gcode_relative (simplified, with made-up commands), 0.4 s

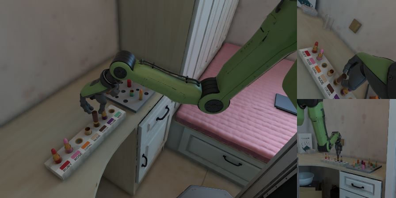R 585 -173 112, 0 0 -100, 100 -6 0, 20, tips 15 29 124, 24 64 125, 6 65 124, -10 43 56. Camera 370 276 601, 5 -74 -67, -99 -12 6

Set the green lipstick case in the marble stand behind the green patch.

G91 G1 X-29.7 Y-66.2 Z14.6 A0.0 B-0.2 C-12.6 S24.4
M100 (thumb) -0.1 -1.4 0.0
M100 (index) 0.0 1.3 0.0
M100 (middle) 0.0 1.4 1.0
M100 (ring) 0.1 -3.1 9.4
